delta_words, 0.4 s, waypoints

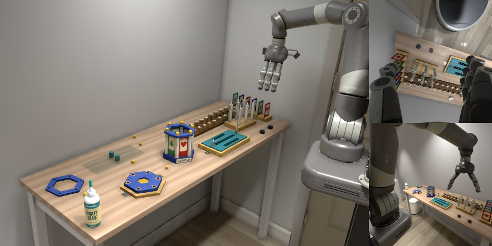R 437 519 1703, 0 100 0, -46 0 -89, 152, tips 0 -92 176, 30 90 178, 0 90 178, -30 90 178. Base. Camera 788, 2 40 91, 100 -4 0

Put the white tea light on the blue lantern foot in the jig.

R left 2 tipaway 0t500500500 B590507589
